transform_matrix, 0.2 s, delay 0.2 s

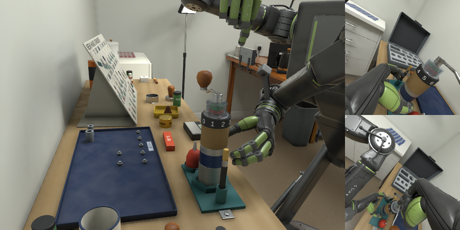R 462 6 310, 1 -1 -100, 36 93 0, 0, tips 21 44 81, 18 48 125, 6 43 75, -10 40 66, -22 39 60. L 489 32 90, 90 -23 -38, -25 -97 0, 69, tips 15 -5 124, 24 -89 126, 6 -89 125, -10 -41 64, -21 -39 59. Base. Camera 859 405 350, -49 -80 -35, -86 51 3
right matrix: -0.931 0.364 0.010 0.462 0.364 0.931 -0.009 0.006 -0.013 -0.005 -1.000 0.310; gripper: 0.000; thumb: 0.021 0.044 0.081; index: 0.018 0.048 0.125; middle: 0.006 0.043 0.075; ring: -0.010 0.040 0.066; little: -0.022 0.039 0.060
left matrix: 0.366 -0.248 0.897 0.489 -0.091 -0.969 -0.230 0.032 0.926 0.002 -0.377 0.090; gripper: 0.069; thumb: 0.015 -0.005 0.124; index: 0.024 -0.089 0.126; middle: 0.006 -0.089 0.125; ring: -0.010 -0.041 0.064; little: -0.021 -0.039 0.059
base: 0.000 0.000 0.000

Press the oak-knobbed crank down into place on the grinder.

right matrix: -0.932 0.362 0.007 0.456 0.362 0.932 -0.009 0.005 -0.009 -0.006 -1.000 0.313; index: 0.017 0.048 0.125; ring: -0.009 0.040 0.066; little: -0.022 0.039 0.059
left matrix: 0.364 -0.247 0.898 0.447 -0.092 -0.969 -0.229 0.042 0.927 0.001 -0.376 0.110; gripper: 0.068; ring: -0.010 -0.040 0.066
